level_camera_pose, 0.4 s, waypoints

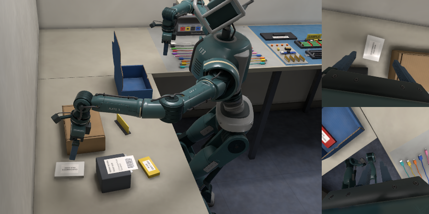R 105 943 1818, 0 100 0, 11 0 99, 26. L -246 982 1077, -22 98 -4, -14 0 99, 106. Base. Camera 1105, 5 58 81, 100 -8 0
R526736705500600500511500599026 L439745519478598496486500599106 B500500500

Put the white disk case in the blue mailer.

L438751519478598497487500599098 B500500501
